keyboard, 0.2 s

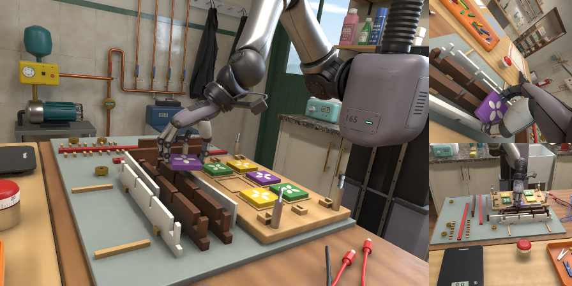R -35 171 519, -3 100 4, -95 -2 -31, 52, tips 14 8 105, 18 73 105, 3 73 105, -9 34 55. Base. Camera 261, 3 25 97, 99 -12 0

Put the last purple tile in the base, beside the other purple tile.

> d41 w17 i1 q6 x15
